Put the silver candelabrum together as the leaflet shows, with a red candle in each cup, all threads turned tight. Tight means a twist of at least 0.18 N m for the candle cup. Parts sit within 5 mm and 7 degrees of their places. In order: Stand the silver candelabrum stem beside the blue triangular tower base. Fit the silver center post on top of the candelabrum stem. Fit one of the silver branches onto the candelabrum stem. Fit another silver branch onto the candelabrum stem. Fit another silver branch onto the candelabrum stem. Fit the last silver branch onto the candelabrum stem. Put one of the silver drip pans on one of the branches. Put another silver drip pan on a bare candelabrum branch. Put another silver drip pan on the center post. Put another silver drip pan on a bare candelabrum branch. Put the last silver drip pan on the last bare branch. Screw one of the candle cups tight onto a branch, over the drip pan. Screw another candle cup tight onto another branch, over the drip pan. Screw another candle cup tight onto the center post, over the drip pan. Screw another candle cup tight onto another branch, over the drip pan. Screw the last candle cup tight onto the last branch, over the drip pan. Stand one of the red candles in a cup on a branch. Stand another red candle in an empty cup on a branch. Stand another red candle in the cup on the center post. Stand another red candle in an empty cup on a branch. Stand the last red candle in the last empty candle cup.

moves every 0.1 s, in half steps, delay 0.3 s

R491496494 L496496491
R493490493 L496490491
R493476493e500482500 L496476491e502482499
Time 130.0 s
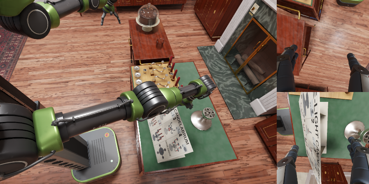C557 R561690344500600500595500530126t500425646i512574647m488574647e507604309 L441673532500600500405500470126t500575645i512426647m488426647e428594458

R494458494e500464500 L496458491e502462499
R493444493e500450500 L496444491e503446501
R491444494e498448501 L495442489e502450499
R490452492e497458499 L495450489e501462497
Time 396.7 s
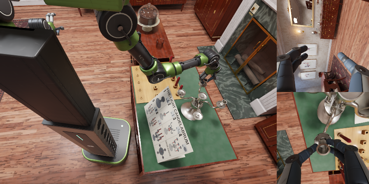C557 R618699404497600496400498502020t500481644i512517646m488517646e521645378 L355645483487518597502598482080t500549646i512452647m488452647e372654353

R499496496497628495500
R499496496497628495500
R498496497497628495500
R498496497497628495500
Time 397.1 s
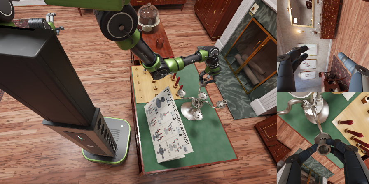C557 R618699404498600498425500566019t500481644i512517646m488517646e527640383 L355646483487518597502598482080t500549646i512452647m488452647e372654353

R498496497497626495500
R497496495495626496500
R497496495496618498500t500518493i500484494m500485495
Rt500506498i500494498m500495498
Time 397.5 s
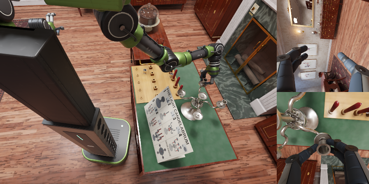C557 R618699404499600498488502599019t500481644i512517646m488517646e538630388 L355645483487518598502598482080t500549646i512452647m488452647e372654353

R498494494500524500500t500499500i500501500m500501500
R498496497501458502500t500498500i500501500m500501500
R499498498502408503500t500499500
R497498499502376503500
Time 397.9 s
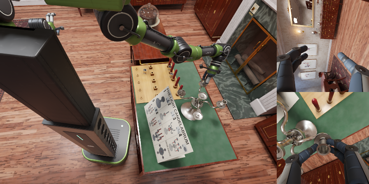C557 R618698404499600497536504593022t500480644i512519646m488519646e548619391 L355645483487518598502598482080t500549646i512452647m488452647e372654353

R497498499501364504500
R499496498499358503500
R499496498499358503500t500501499
R499498498501356502500
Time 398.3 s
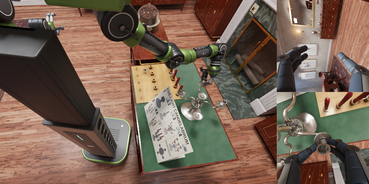C557 R619699404498600498478502598024t500479644i512520646m488519646e537631388 L355645483487518597502598482080t500549646i512452647m488452647e372654353

R499498498503366501500t500498501i500501500m500501500
R499496498502412499500t500507498i500493498m500493498
R499496498501470497500t500518494i500485495m500485495
R499496498499540496500t500525489i500480492m500480492
